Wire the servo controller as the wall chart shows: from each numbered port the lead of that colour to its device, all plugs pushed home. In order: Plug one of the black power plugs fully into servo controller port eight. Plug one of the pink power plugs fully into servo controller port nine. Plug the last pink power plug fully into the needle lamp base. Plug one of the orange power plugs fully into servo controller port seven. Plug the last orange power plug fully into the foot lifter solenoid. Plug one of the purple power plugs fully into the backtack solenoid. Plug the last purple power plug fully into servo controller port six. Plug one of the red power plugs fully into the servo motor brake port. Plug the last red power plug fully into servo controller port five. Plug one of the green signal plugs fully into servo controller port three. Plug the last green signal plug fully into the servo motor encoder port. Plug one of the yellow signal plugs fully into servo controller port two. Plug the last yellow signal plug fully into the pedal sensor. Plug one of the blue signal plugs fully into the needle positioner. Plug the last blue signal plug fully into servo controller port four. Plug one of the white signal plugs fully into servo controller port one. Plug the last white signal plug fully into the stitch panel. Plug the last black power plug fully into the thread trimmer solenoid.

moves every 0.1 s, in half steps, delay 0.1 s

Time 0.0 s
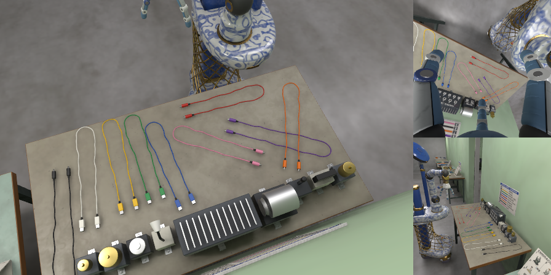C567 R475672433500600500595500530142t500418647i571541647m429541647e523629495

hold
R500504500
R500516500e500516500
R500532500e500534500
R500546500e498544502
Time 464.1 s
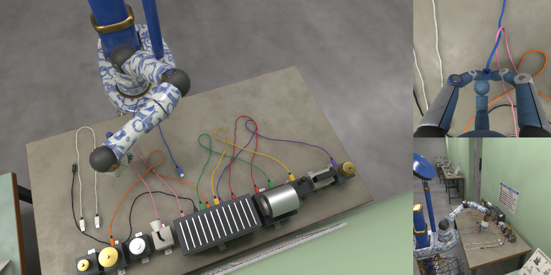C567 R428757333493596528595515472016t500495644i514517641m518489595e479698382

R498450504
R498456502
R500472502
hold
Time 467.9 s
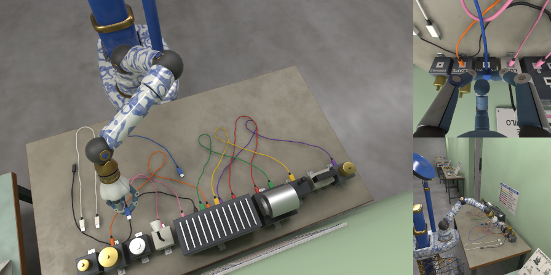C567 R440743288514584448596475485016t500495644i514517641m518489595e474685389

R501522490500500498500
R505546482498502496500
R506562475498502494500
R508564475498500494500
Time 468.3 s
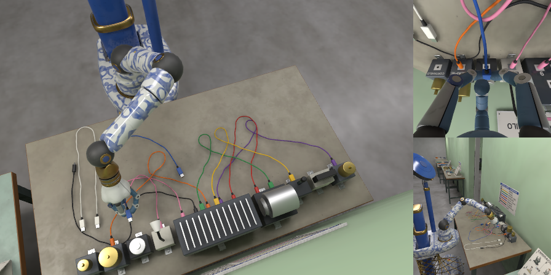C567 R441748286515584447595474485016t500495644i514517641m518489595e474687387

R508556471
R510540471
R510522475
R508510479
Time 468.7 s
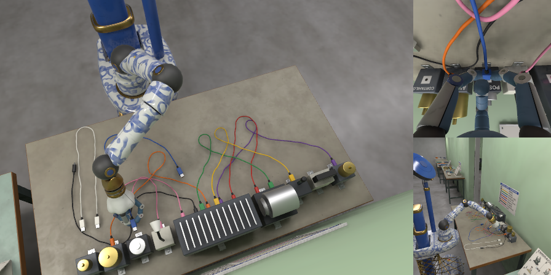C567 R443759280517583447595471485016t500495644i514517641m518489595e474693382

R505504486
R503500490
hold
hold
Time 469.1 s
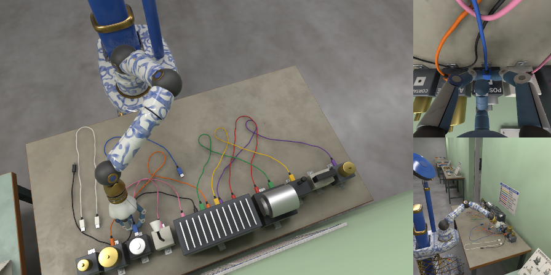C567 R444761277517583447595471485016t500495644i514517641m518489595e473695379

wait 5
R498498500
hold
hold
hold
R500500500
R502502498
R503502492
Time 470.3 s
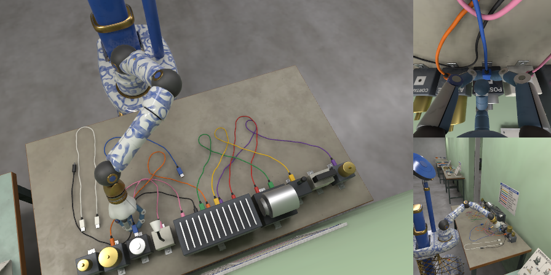C567 R444761277517583447595471485016t500495644i514517641m518489595e473695379

R505500488
R505500488
R505500490
R507500487
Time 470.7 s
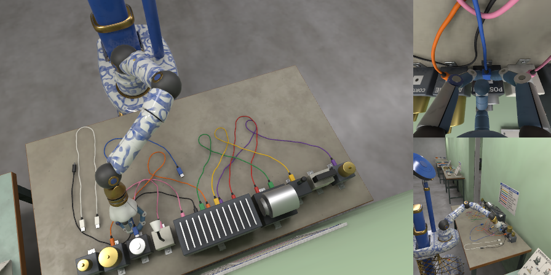C567 R445761275517583447595471485016t500495644i514516641m518489595e473696378

R509500487
R507500491
hold
R506502494
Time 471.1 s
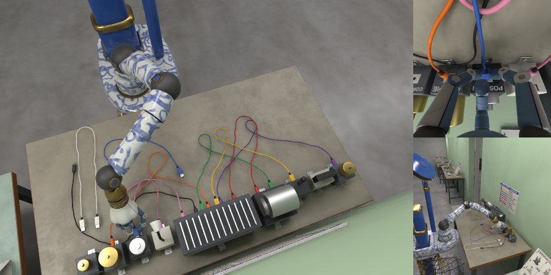C567 R445760273517583447595471485016t500494645i515514641m518489595e472697377

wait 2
Rt500479503i512507499
Rt500481501i520507502
Rt500481500i523509504
Rt500492498i510502505
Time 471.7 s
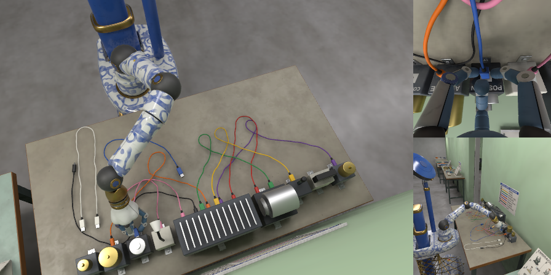C567 R446761273517583447595471485031t500480646i523517641m518489595e472697377

Rt500504497i496497503
Rt500509497i490494502
Rt500509498i491495501
Rt500505498
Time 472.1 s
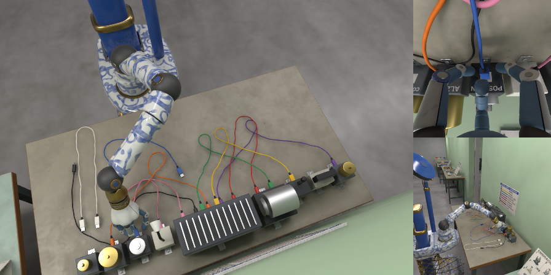C567 R446761273517583447595471485036t500478643i530517646m518489595e473697377

hold
hold
R497500510500496500500
R494500521500494500500
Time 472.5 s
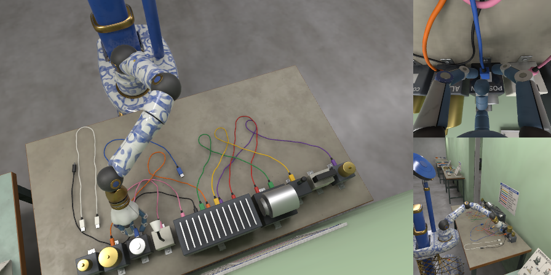C567 R446761273517583447595471485028t500483641i525515647m518489595e472697377

R494498523502492500500t500500501
R496500520502494502500
hold
R500498504500498500500
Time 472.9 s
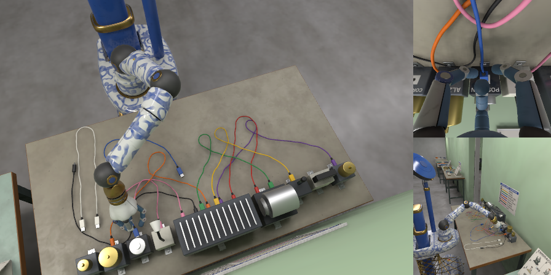C567 R445761276519583448595471489028t500483642i525515647m518489595e472695379

hold
hold
R500500500t500511500i492495500
Rt500512500i483490497
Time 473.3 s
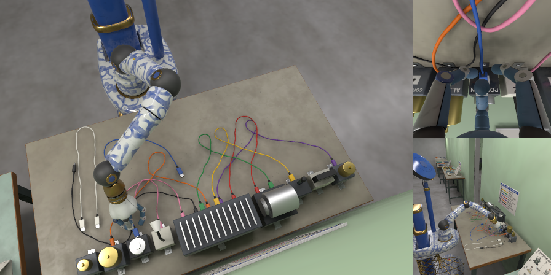C567 R445761277520583448595471490028t500483642i525515647m518489595e472694379

Ri483490496
Rt500507498i482490494
Rt500511492i482489492
Rt500510492i482489491
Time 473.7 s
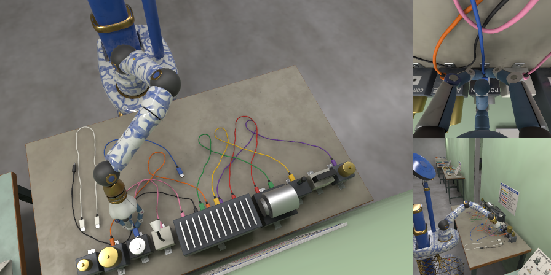C567 R445761278520583448595472490013t500493643i513507646m518489595e472694379

hold
Rt500510492
Rt500511491
Rt500513490
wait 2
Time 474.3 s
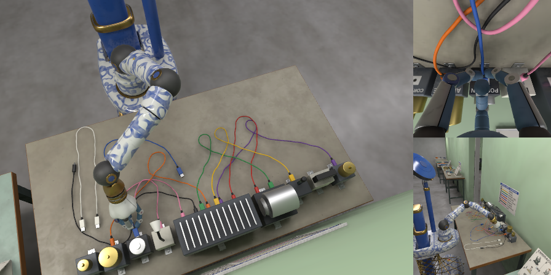C567 R445761278520583448595472490011t500494641i510507646m518489595e472694379

R506498496
R508498493
R509498489
R511498485
R513500483t500505499
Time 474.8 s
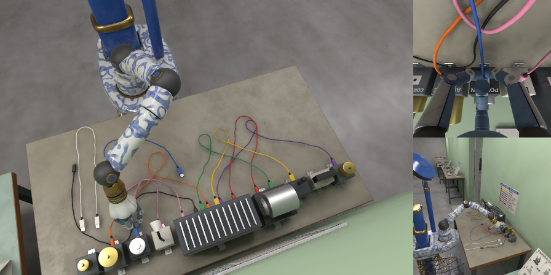C567 R445760278519583448595472490011t500493641i510507646m518489595e472694379

R515500483t500511496
R515502483t500517491
R513502483t500523485
Rt500525483
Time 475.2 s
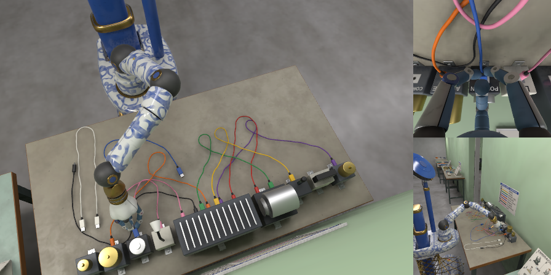C567 R445760277519584449595472489013t500490644i513504647m518489595e472695379

Rt500526482
hold
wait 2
Rt500481500i513508499
Ri511507498
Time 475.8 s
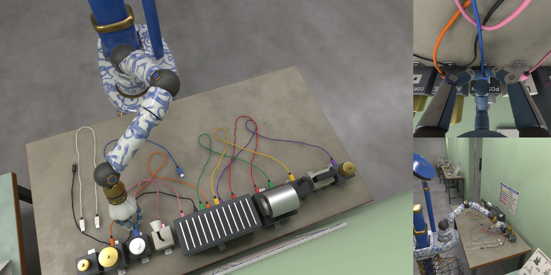C567 R445760277519584449596472489012t500493643i513506647m518489595e472695378

Rt500481500i510510498
Rt500487497i514511499
Rt500500499i509506501
Rt500507500i505502502
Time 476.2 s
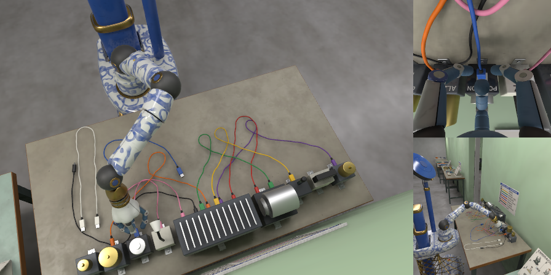C567 R447760275520583448595472490036t500472642i525515645m518489595e472696378

Rt500509500
Rt500505500i499499501
R500500500t500502500
Rt500501500
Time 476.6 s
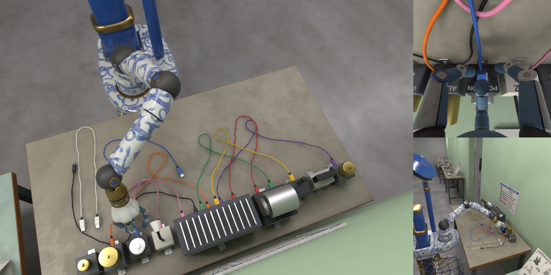C567 R447760275520583448595471490035t500479642i530517647m518489595e472696378

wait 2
R498492504
R497480510
R494466521
R490454533
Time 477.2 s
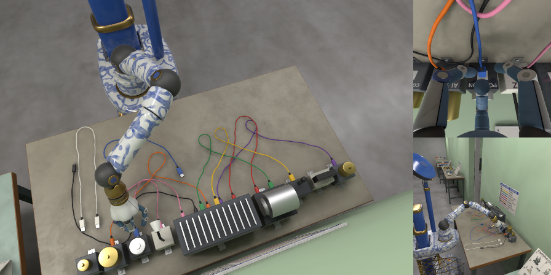C567 R446758276520583448595472490034t500480642i530517647m518489595e472695379

R484448547
R478450558e507462542
R478460560
R482474554
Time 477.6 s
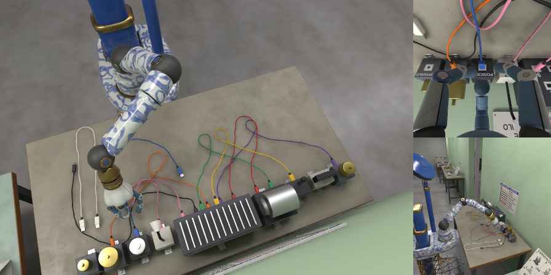C567 R443747287520583448595471490034t500480642i530517647m518489595e473687387

R487488537
R492496521
hold
R498500504
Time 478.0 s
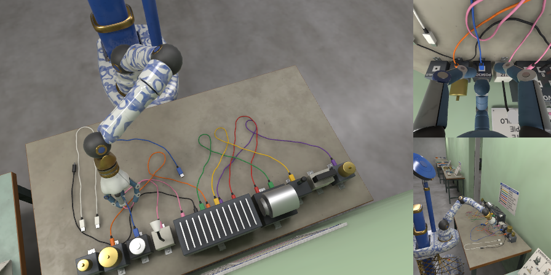C567 R440745294520583448595471490034t500480642i530517647m518489595e474682392

hold
hold
R504508478
R511518455
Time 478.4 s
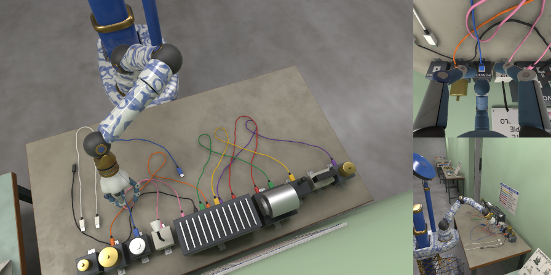C567 R440745294520583448595471490034t500480642i530517647m518489595e474682393

R514530445
R516536449
R515544455
R511546465
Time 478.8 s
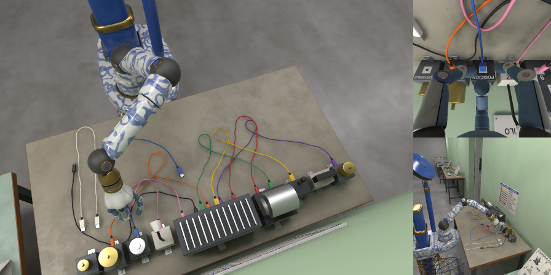C567 R444752282520583449595472490034t500480642i530517647m518489595e473688385

R508540477
R507530485
R503516492
hold
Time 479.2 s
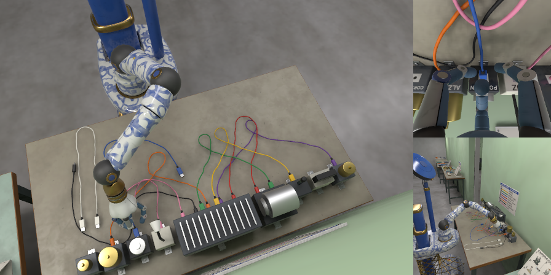C567 R445760278520583448595472490034t500480642i530517647m518489595e472693380

hold
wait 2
R498502500
hold
R498502498
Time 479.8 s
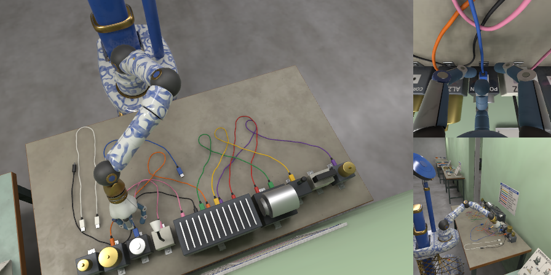C567 R445760278520583448595471490034t500480642i530517647m518489595e472694379

hold
hold
hold
Rt500516500i486492501
Ri483490498
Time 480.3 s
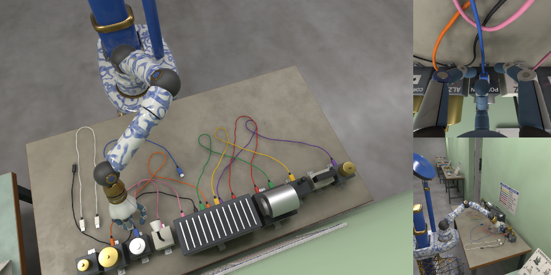C567 R445760277520583448595471490034t500480642i529517647m518489595e472694379

Rt500512500i482490497
Rt500503501i481489493
Rt500506496i482490492
Rt500508493i480489490
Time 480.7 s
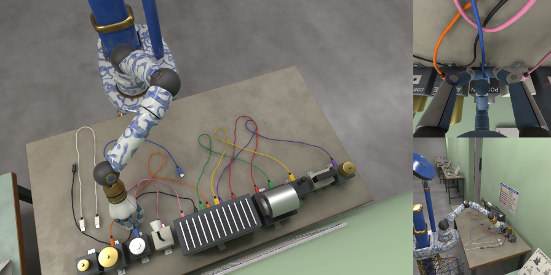C567 R445760278520583448595471490012t500493643i512507646m518489595e472694379

Rt500507493i479489487
hold
Rt500510492
Rt500513490
Rt500515488
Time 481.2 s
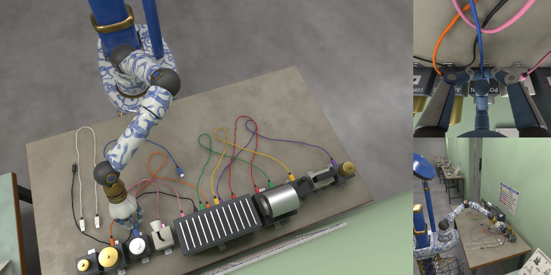C567 R445760278520583448595472490011t500493641i510506646m518489595e472694379

hold
hold
R504498494t500502502
R505500492t500506500
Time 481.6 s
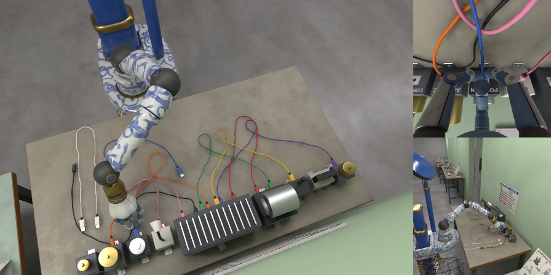C567 R445761278520583449595471491010t500494640i510507646m518489595e472694379

R507500489t500510497
R509502485t500515491
R513502481t500517488
R514502479
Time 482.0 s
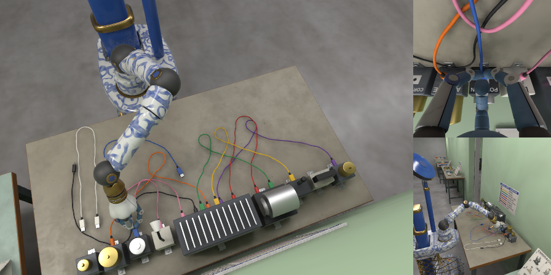C567 R445760278519584449595472490010t500493643i509506646m518489595e472694379

R511500481
hold
R510502479
hold
hold
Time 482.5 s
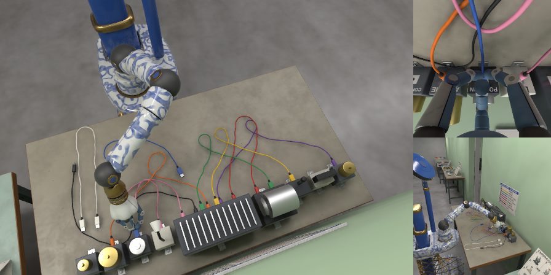C567 R446760277519584449595472490009t500494642i508507645m518489595e472695379

Rt500482500i512507499
Ri512505498
Rt500482500i512505498
R500502496t500490499i514507499
Rt500500501i514508502
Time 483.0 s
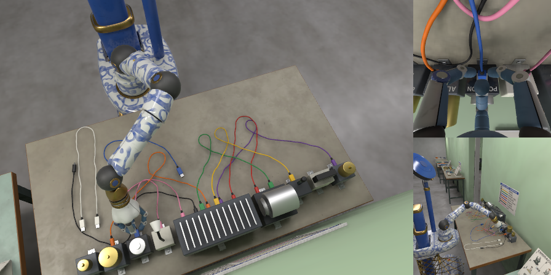C567 R447761274520584449595472490027t500477641i518511643m518489595e472696378

Rt500505501i509505504
hold
Ri500500502
hold
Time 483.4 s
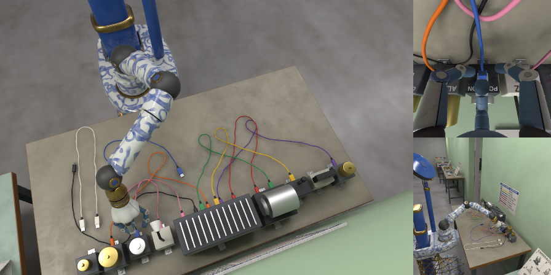C567 R447760275520583448595471490036t500478642i530518646m518489595e472696378

Rt500501500
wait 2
R498490504
R497480510
R494466521
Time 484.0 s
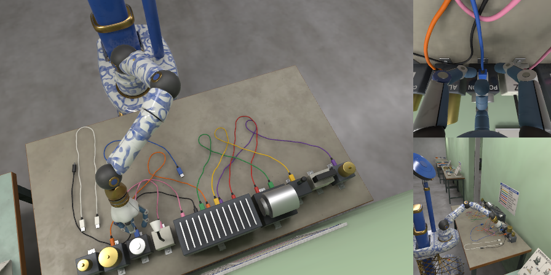C567 R447759275520583448595472490034t500480642i530517647m518489595e472695378

R488454531
R482448548
R480450560e507462544
R479460562
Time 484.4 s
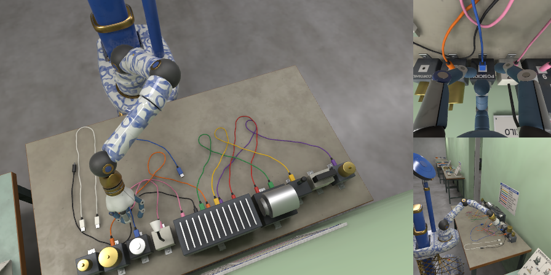C567 R444750283520583448595471490034t500480642i530517647m518489595e472689384

R482474554
R487488537
R492496521
R497498508
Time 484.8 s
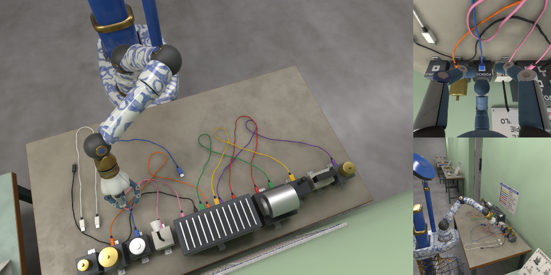C567 R441745293520583448595471491034t500480642i530517647m518489595e473682392

hold
hold
hold
hold
R502494502
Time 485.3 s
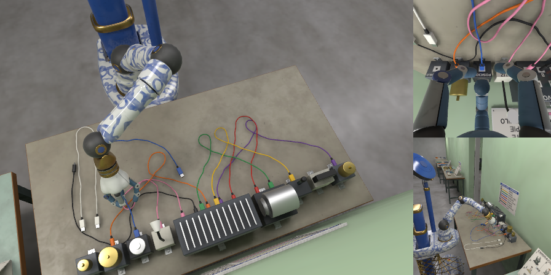C567 R440745294520583448595471490034t500480642i530517647m518489595e473682393

R508486505498500502500
R515476509496500504500
R523468512496500504500
R527458516494500504500e509482541
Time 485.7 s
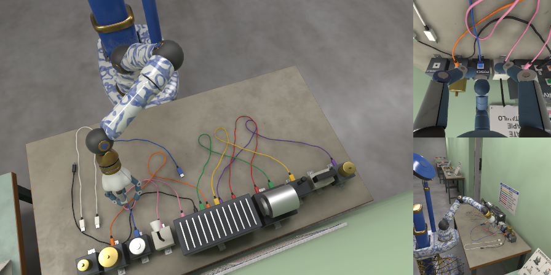C567 R442741295518583447596473491034t500480642i530517647m518489595e475681395

R532450520492498505500e508476554
R534442526490498505500e506472560
R534436530490500503500e503470568
R535432535488500503500e498470574
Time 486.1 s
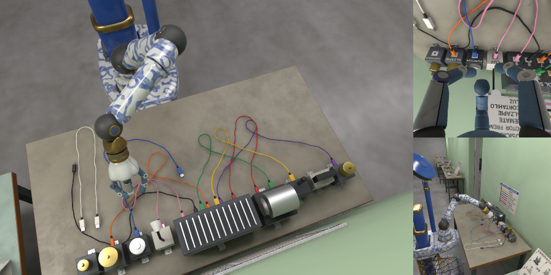C567 R449730300516580442597476493034t500480642i530517647m518489595e477676406

R533430540488500501500e492468579
R531430542488500499500e482466582
R525432544488500497500e472466582
R519436545490500495500e462466579
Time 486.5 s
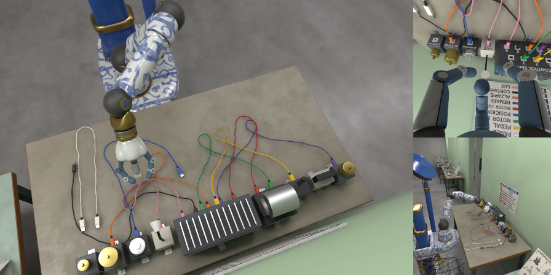C567 R456715308516574435597475495034t500480642i530517647m518489595e475669423

R513444545491500493500e452466576
R509454541493500492500e441466569
R505466538495500490500e432468559
R500480532497500488500e425470548
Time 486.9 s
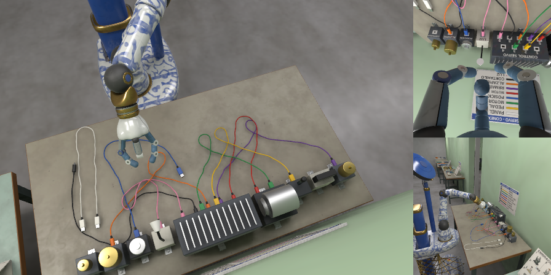C567 R459704318519569430595470497034t500480642i530517647m518489595e465662439

R498494526499500488500e420472536
R499508518503500490500e421474520
R503522512505498492500e422478506
R507536508508498493500e425482494
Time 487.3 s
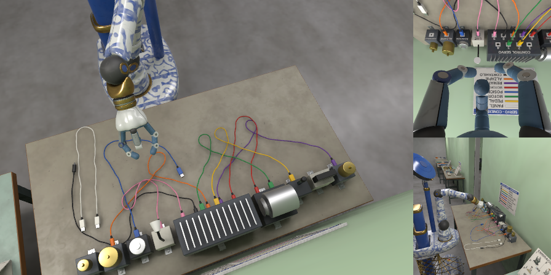C567 R459704323525568431593462496034t500480642i530517647m518489595e449656447

R510548505510496495500e432484481
R516558503512496497500e442488472
R522566502512494499500e451490464
R528570504510492501500e461494459
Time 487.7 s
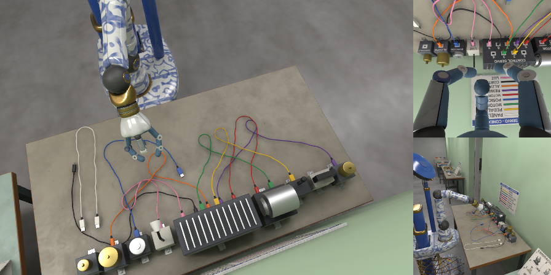C567 R461713324528571435591460496034t500480642i530517647m518489595e434653444

R533572506510492503500e473496456
R535574509510492503500e482498453
R535572511510492505500e491500455
R535570513509490507500
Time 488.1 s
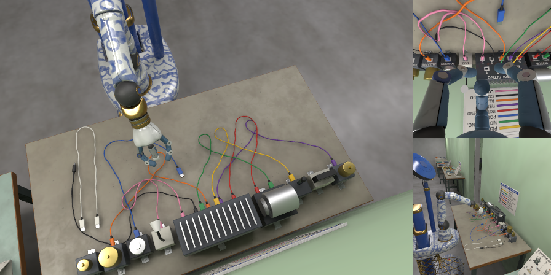C567 R469731326531577444593462499034t500480642i530517647m518489595e428652434

R533564514507490508500
R531558516507492508500
R527554516505492508500
R525546514503492508500
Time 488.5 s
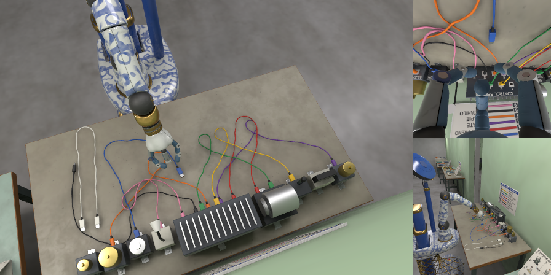C567 R476745329529581450595468503034t500480642i530517647m518489595e428652426

R521538514502492506500e517504483
R517530513502494506500
R513522511502496504500
R506514506502498502500
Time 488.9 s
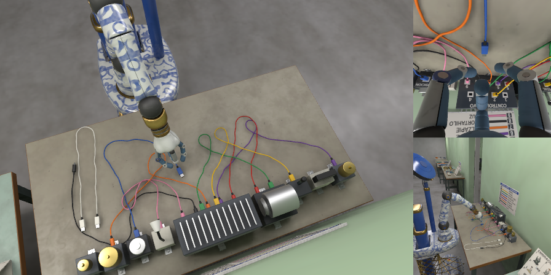C567 R480753332528584453596472507034t500480642i530517647m518489595e431653421

R504506504
hold
R500500500
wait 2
R500518500498498500500t500502493i487492486m483510526
